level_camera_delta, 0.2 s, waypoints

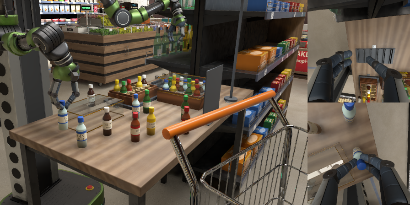R -305 328 913, -13 98 -12, -73 -17 -66, 5, tips 0 -10 144, 12 12 146, -12 13 146. L 134 182 1726, -12 99 10, 73 16 -66, 32, tips 0 26 145, 12 -24 147, -12 -24 147. Base. Camera 1283, 1 32 95, 100 -3 0

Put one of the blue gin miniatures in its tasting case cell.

R509443518500499500495t500516492i500487494m500485494 L500500500500500500501t500500500i500499500m500500500 B500500500
